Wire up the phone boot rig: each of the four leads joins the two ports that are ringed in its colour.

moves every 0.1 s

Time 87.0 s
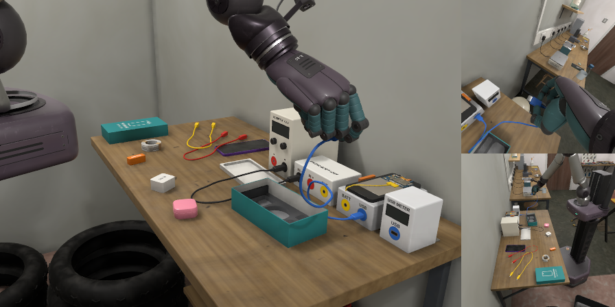C520 R537551390526595518564497423004t518533607i518560609m506545563r490542556l478542551e449437427

R523561507501514497500
R523560514501513497500
R523558517501511498500e544553535
R524556518501509498500
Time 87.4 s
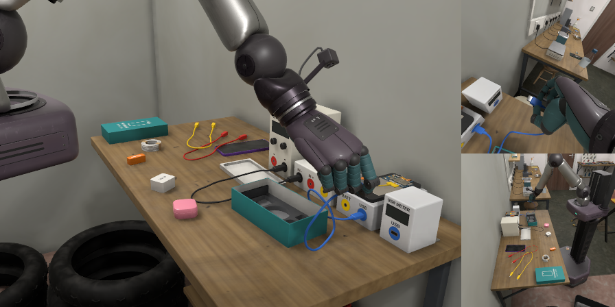C520 R546573395531594515551497414004t518533607i518560609m506545563r490542556l478542551e467454438

R525554517500506499500
R524549514500504499500
R521542512
R517532509
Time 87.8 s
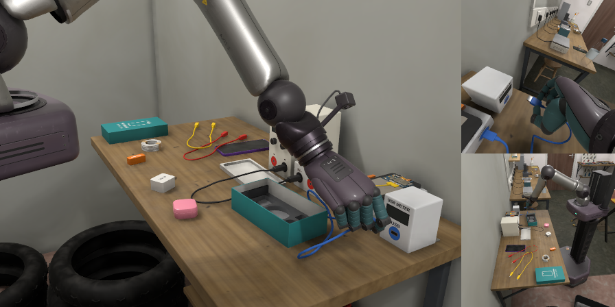C520 R554590400532594514547497412004t518533607i518560609m506545563r490542556l478542551e477473449

R513523507
R507514504
hold
R500501500
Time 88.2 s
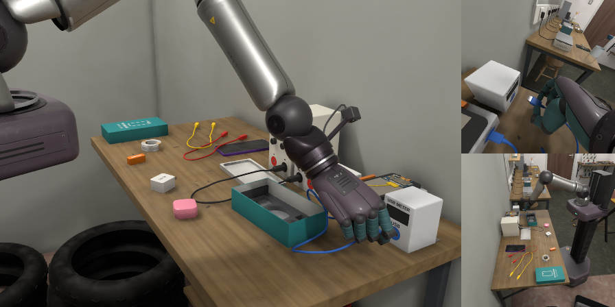C520 R557595402532594514547497412004t518533607i518560609m506545563r490542556l478542551e479481452

hold
hold
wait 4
R501503501498498504500
R505506503496496508500
